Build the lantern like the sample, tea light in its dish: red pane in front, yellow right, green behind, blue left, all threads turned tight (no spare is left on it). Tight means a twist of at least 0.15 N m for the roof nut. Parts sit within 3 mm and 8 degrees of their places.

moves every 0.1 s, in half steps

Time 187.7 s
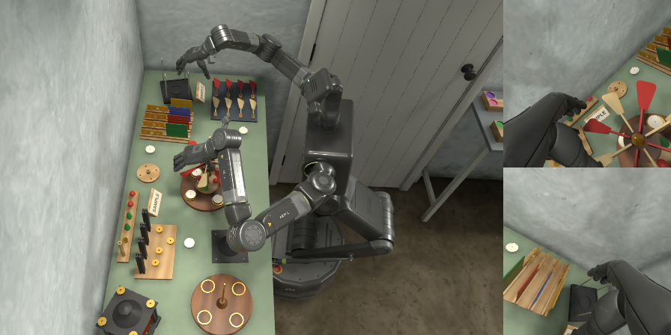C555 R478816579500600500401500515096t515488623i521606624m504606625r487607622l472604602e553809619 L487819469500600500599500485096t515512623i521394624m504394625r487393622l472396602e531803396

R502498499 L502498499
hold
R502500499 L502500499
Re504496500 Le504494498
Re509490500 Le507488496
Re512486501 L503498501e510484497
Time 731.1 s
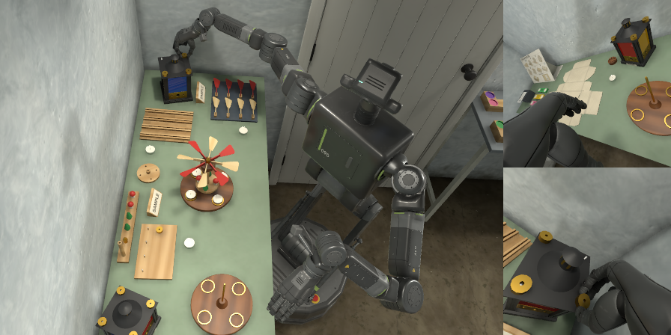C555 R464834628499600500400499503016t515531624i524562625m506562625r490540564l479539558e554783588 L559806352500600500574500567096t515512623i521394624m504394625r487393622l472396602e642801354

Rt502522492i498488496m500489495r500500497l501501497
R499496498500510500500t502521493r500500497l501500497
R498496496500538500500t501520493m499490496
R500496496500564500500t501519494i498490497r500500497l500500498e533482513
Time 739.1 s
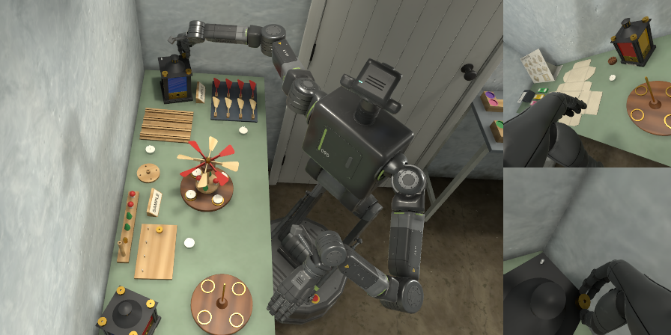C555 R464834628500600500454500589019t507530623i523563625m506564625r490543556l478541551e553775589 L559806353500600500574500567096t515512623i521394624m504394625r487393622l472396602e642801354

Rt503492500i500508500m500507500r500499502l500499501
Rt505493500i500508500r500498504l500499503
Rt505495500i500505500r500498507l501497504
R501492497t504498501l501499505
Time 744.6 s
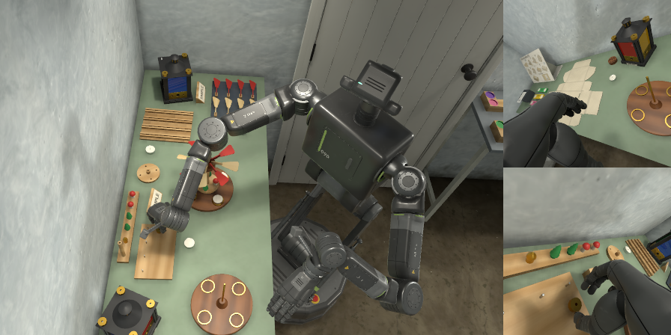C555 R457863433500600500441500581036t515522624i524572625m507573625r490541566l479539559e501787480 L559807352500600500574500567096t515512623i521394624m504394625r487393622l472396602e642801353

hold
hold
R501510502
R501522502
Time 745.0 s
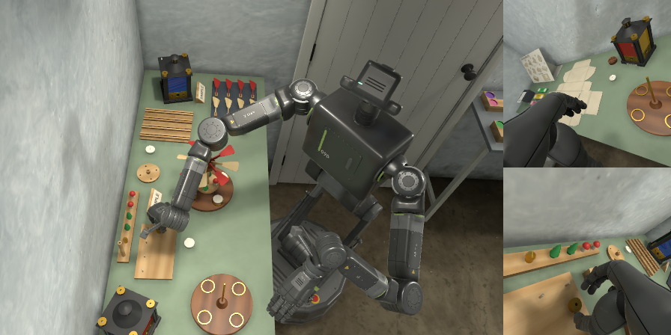C555 R457864433500600500441500581036t515522624i524572625m507573625r490541566l479539559e502787480 L559807352500600500574500567096t515512623i521394624m504394625r487393622l472396602e642801353

R502528504
R501524502t500502500i500498500m500498500
R501522502t500504500i500496500m500495500
R501520502
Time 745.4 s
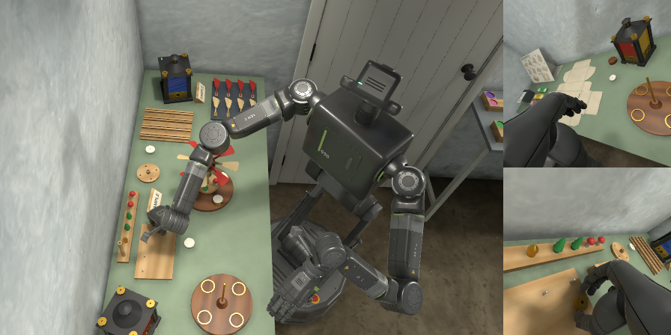C555 R457869433500600500441500581033t515523624i524570625m507571625r490541566l479539559e503791479 L559807352500600500574500567096t515512623i521394624m504394625r487393622l472396602e642801353

R501512502t500504500i500496500m500495500
Rt500503500i500496500m500495500
Rt500503500i500496500m500495500
Rt500503500i500496500m500495500
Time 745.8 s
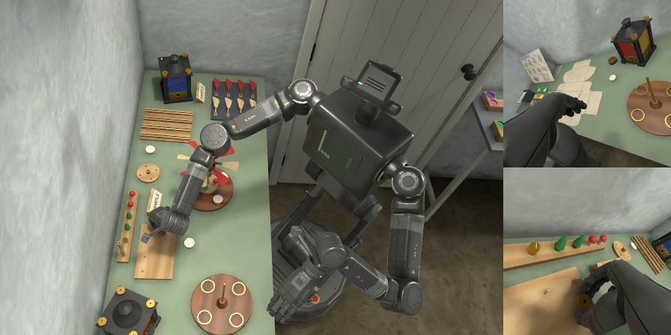C555 R457871433500600500441500581023t515527624i524565625m507564625r490541566l479539559e504792478 L559807352500600500574500567096t515512623i521394624m504394625r487393622l472396602e642801353

Rt500504500i500496500m500495500
Rt500499500i500496500m499500500
Ri500496500
Rt500504499i500499500m500498499
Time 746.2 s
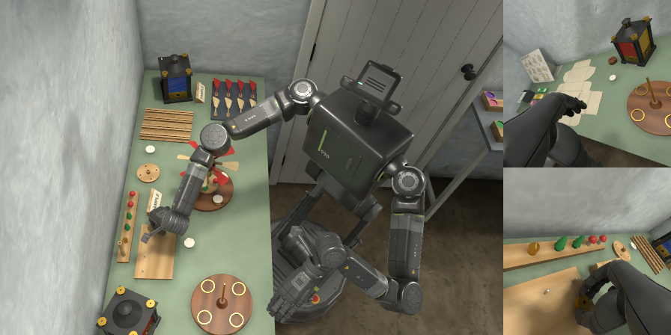C555 R457871433500600500441500581021t515527624i524562625m506563625r490541566l479539559e504792478 L559807352500600500574500567096t515512623i521394624m504394625r487393622l472396602e642801353

Rt501510498i500499499m500495499r500500498l500500499
R502492504t501509498m500496499r500500497l500500497
R502484504i499498499
R502468504i499496499m500496498r500500497l501501497
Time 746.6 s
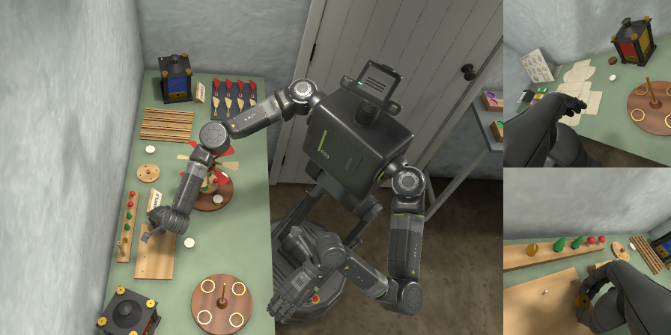C555 R457869434500600500441500581018t515530624i524563625m506562625r490541563l479539557e503791479 L559807352500600500574500567096t515512623i521394624m504394625r487393622l472396602e642801353

R501452506t501508498m500495498r500500497l501501498e484468513
R499440525500498500500l501501498
R495434556500494500500r500500497l500500498
R494438586499488498500l500500498
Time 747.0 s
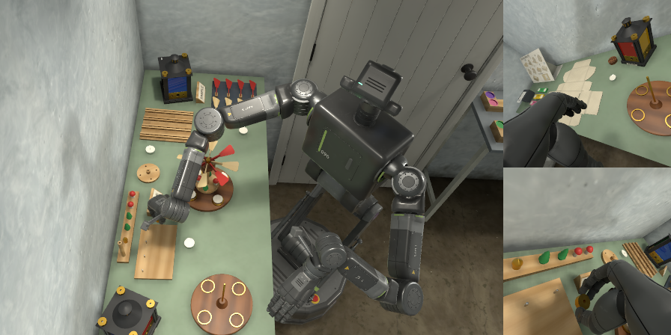C555 R456858441500600500439500579018t515529624i524562625m506561625r490541560l479540554e498784488 L559807352500600500574500567096t515512623i521394624m504394625r487393622l472396602e642801354

R491448603499482498500t500510498i499495499m500495498r500501497l500500498
R492458614500478500500t500511498m500494498l500501498
R493466615500478500500t501512497i499494498r500501498e493464629
R493470615500480500500r500501498
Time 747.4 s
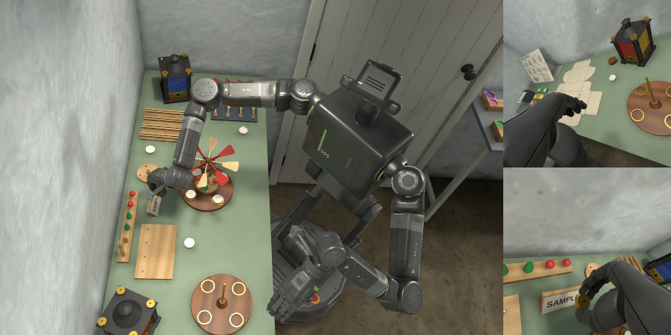C555 R454850463500600500428500569017t515530624i524562625m507561625r490542557l478541552e494776514 L559806352500600500574500567096t515512623i521394624m504394625r487393622l472396602e642801354

R491470616500480500500l500501499
R491470616502480499500
R492470614502482499500
R491470616500482500500
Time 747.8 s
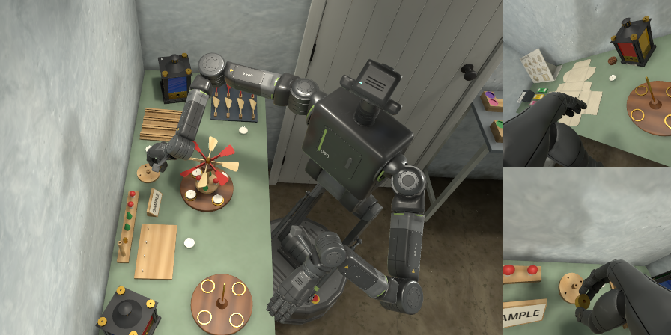C555 R452844486500600500419500559017t515530624i524562625m507561625r490542556l478542551e498771539 L559807352500600500574500567096t515512623i521394624m504394625r487393622l472396602e642801354

R493470615500484500500
R493468615500484500500t500510498i499495499r499501500
R492470614500484500500t500508498i499496499m499495498
R493470615500482500500
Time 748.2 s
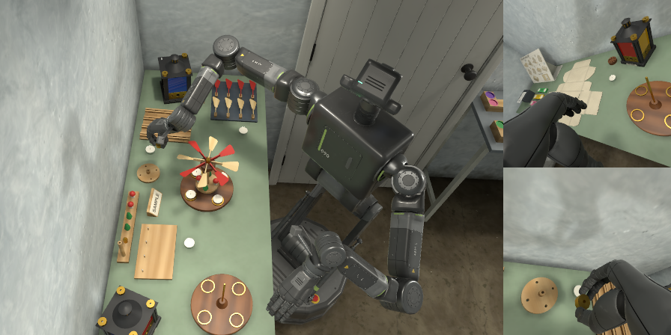C555 R450839510500600500413500549018t515529624i523562625m506561625r490543556l478542551e510769561 L559807352500600500574500567096t515512623i521394624m504394625r487393622l472396602e642801354

R493470615500482500500
R493468615501482502500t500510497
R491468616501480502500t500511496i500495498m500494497e583504568 Le500502500
R493470615500478500500t500510497
